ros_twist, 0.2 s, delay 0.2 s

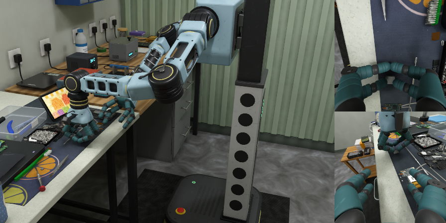R 349 343 784, 15 85 -50, 97 -22 -8, 80, tips 19 -48 131, 19 48 131, -19 48 131, -19 -48 131. L 400 489 755, 1 5 -100, 100 0 1, 0, tips 19 7 108, 19 -7 108, -19 -13 110, -19 13 109. Camera -221 1430 1363, 29 -87 -41, -95 -32 1

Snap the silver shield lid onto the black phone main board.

right_twist: {linear: {x: 0.000, y: 0.000, z: 0.000}, angular: {x: 0.00, y: 0.00, z: 0.00}}
right_gripper: {position: 0.080}
right_thumb: {thumb_x: 0.000, thumb_y: 0.000, thumb_z: 0.000}
right_index: {index_x: 0.000, index_y: 0.000, index_z: 0.000}
right_middle: {middle_x: 0.000, middle_y: 0.001, middle_z: 0.006}
right_ring: {ring_x: 0.000, ring_y: 0.000, ring_z: 0.000}
left_twist: {linear: {x: 0.000, y: 0.000, z: 0.000}, angular: {x: 0.00, y: 0.00, z: 0.00}}
left_gripper: {position: 0.000}
left_thumb: {thumb_x: 0.000, thumb_y: 0.000, thumb_z: 0.000}
left_index: {index_x: 0.000, index_y: 0.000, index_z: 0.000}
left_middle: {middle_x: 0.000, middle_y: 0.000, middle_z: 0.000}
left_ring: {ring_x: 0.000, ring_y: 0.000, ring_z: 0.000}
